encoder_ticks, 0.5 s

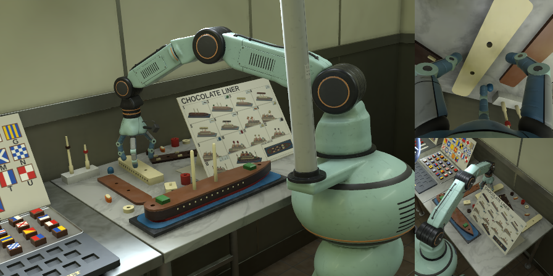R joints -22 62 52 -2 61 -60, 615 261 878, 0 0 -100, 11 99 0, 88, tips 0 -52 147, 45 26 147, -45 26 147. Torso joints 304. Base. Camera -776 1048 1430, 75 -59 -30, -63 -77 -6
1792,2751,2636,2020,2742,1364,88,0,-52,147,45,26,147,-45,26,147,304,0,0,2048

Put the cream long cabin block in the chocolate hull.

1791,2777,2636,2019,2717,1371,88,0,-52,147,45,26,147,-46,26,147,304,0,0,2048
